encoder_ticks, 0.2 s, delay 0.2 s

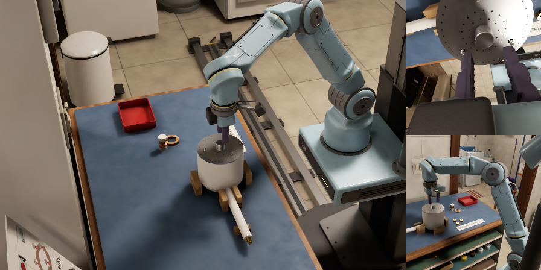R joints -9 27 27 77 -40 95 8, 538 233 1068, 0 0 -100, -2 -100 0, 34. Torso joints 427. Camera 911 1550 2172, -18 -76 -62, -97 26 -3
1945,2353,2350,2924,1589,3124,2140,34,427

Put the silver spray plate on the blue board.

1945,2357,2350,2926,1591,3114,2145,34,427
